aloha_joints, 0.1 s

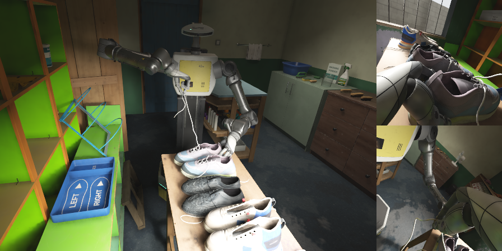R joints 94 73 -86 116 -43 50 120, 448 -87 513, 5 11 -99, -24 97 9, 0, tips 18 47 134, 18 56 136, 7 48 68, -11 47 60. L joints 19 28 -29 108 35 -47 64, 648 81 237, 7 -78 -63, -100 -7 -3, 66, tips 11 -6 134, 27 -87 136, 8 -88 135, -11 -91 131. Torso joints 685. Base. Camera 1611 -123 869, -90 6 -43, 4 100 5
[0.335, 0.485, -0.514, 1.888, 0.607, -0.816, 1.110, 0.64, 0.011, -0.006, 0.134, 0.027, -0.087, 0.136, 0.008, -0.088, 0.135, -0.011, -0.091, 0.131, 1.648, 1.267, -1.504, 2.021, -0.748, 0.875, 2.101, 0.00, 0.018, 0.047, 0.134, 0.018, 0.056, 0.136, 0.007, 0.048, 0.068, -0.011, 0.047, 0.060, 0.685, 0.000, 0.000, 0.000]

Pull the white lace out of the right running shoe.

[0.333, 0.482, -0.519, 1.873, 0.612, -0.812, 1.105, 0.49, 0.016, -0.057, 0.122, 0.023, -0.057, 0.129, 0.006, -0.070, 0.131, -0.011, -0.085, 0.131, 1.610, 1.271, -1.490, 2.109, -0.748, 0.797, 2.111, 0.00, 0.024, 0.088, 0.110, 0.027, 0.014, 0.109, 0.007, 0.048, 0.068, -0.011, 0.046, 0.060, 0.684, 0.000, 0.000, 0.000]
